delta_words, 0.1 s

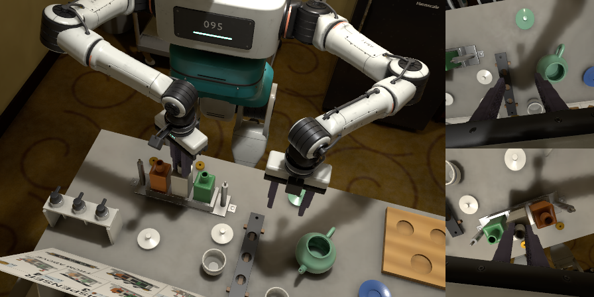R -54 970 645, -1 100 0, -73 0 69, 21. L 195 928 520, 0 100 0, 96 0 -26, 61. Base. Camera 1110, 4 81 59, 100 -5 0

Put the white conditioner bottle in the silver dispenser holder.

R down 17 close 21 L right 0
